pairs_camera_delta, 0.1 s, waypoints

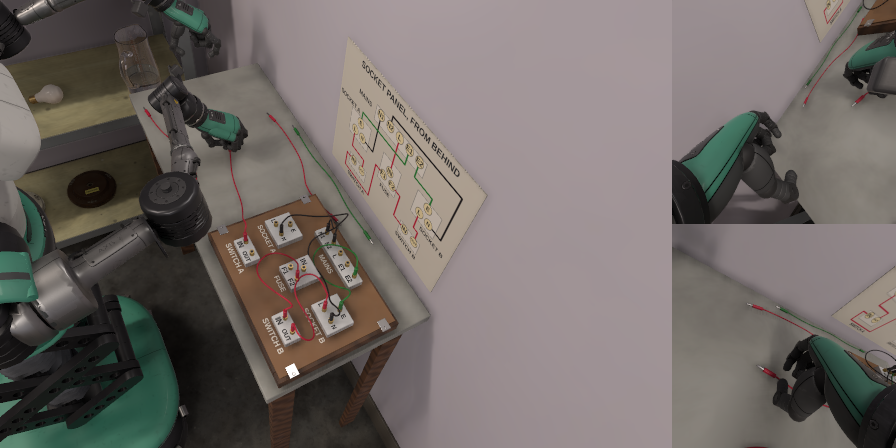R -269 -192 1171, -11 52 85, 97 -15 21, 5, tips 18 33 107, 18 62 107, 6 43 75, -10 40 66, -21 39 60. L -346 -420 1182, -11 57 82, -99 -1 -12, 36, tips 15 -12 112, 15 -82 113, 6 -44 74, -10 -40 66, -21 -39 60. Base. Camera 900, 10 -57 -82

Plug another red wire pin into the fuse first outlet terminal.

R: position x=-5 y=+3 z=+12 rotation rx=+0.4 ry=+0.7 rz=+0.8 grip=+1 thumb thumb_x=+0 thumb_y=+0 thumb_z=+0 index index_x=+0 index_y=+0 index_z=-1 middle middle_x=-1 middle_y=+0 middle_z=+0 ring ring_x=+0 ring_y=+0 ring_z=-1 little little_x=+0 little_y=+0 little_z=+0 | L: position x=+0 y=+0 z=-1 rotation rx=+0.2 ry=+0.4 rz=+0.1 grip=+1 thumb thumb_x=+0 thumb_y=+1 thumb_z=+0 index index_x=+0 index_y=+0 index_z=+0 middle middle_x=+0 middle_y=+0 middle_z=+0 ring ring_x=+0 ring_y=-1 ring_z=+0 little little_x=+0 little_y=+0 little_z=+0 | base forward=+0 left=+0 turn_left=+0.0
